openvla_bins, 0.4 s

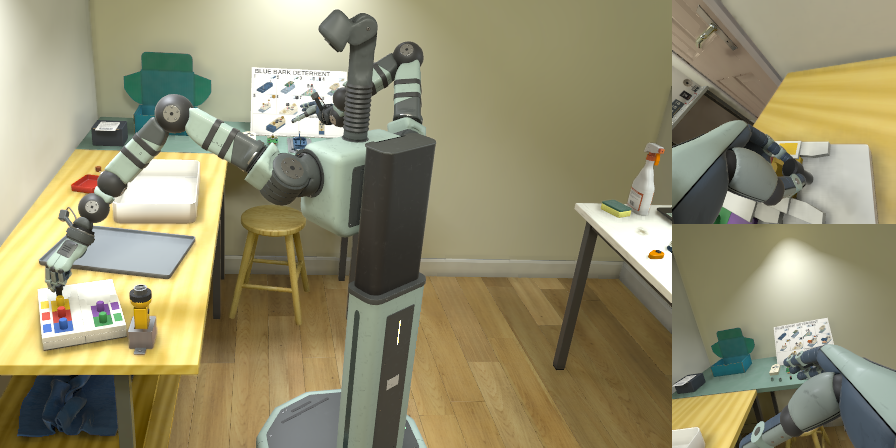R -119 -355 2222, -88 20 43, 26 -56 79, 81, tips 13 -10 103, 18 89 104, 3 90 105, -11 90 102. L -657 144 1632, -22 85 47, 36 -38 85, 7, tips 12 -26 104, 13 -54 105, 5 -37 53, -9 -36 47. Base. Camera 911, 7 -91 -41

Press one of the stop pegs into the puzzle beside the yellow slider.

128 128 128 128 128 128 255 128 128 128 128 128 128 128 128 128 128 128 128 129 118 123 128 128 128 0 128 128 128 128 128 128 128 128 128 128 128 128 128 128 128
